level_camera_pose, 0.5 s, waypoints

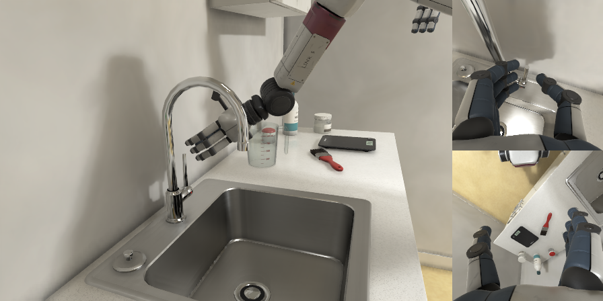R 586 -28 944, 0 100 0, -93 0 -37, 126, tips 0 -75 145, 23 74 147, 0 74 147, -23 74 147. L -80 243 807, -84 53 13, 15 0 99, 31, tips 0 24 145, 23 -22 146, 0 -25 146, -23 -22 146. Camera 1332, -1 31 95, 100 4 0
R646493486500600500407500463126t500500500i500500500m500500500r500500500 L480561452416553513515500599031t500500500i500500500m500500500r500500500

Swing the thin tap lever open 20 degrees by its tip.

L469568453416553513515500599021t500495499i500504500m500505500r500503500
